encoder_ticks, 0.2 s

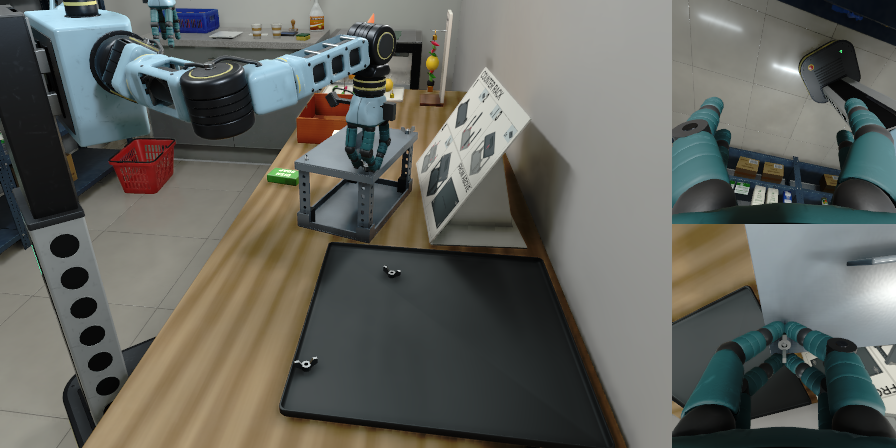R joints 59 89 -50 98 -89 99 167, 402 -492 1032, 0 0 -100, 93 37 0, 0, tips 19 -6 131, 19 8 131, -19 7 130, -19 -7 130. L joints 153 74 -116 127 -55 107 -64, 311 270 1173, 0 0 -100, -48 -88 0, 112, tips 19 66 131, 19 -66 131, -19 -66 131, -19 66 131. Torso joints 715. Base. Camera -193 -1187 1404, 52 70 -49, 80 -60 0
2721,3065,1475,3169,1033,3172,3951,0,19,-6,131,19,8,131,-19,7,130,-19,-7,130,3786,2885,728,3499,1417,3268,1324,112,19,66,131,19,-66,131,-19,-66,131,-19,66,131,715,0,0,2048

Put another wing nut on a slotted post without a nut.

2729,3059,1483,3164,1030,3189,3952,0,19,-8,131,19,8,131,-19,8,130,-19,-9,130,3786,2885,728,3499,1417,3268,1324,112,19,66,131,19,-66,131,-19,-66,131,-19,66,131,715,0,0,2048
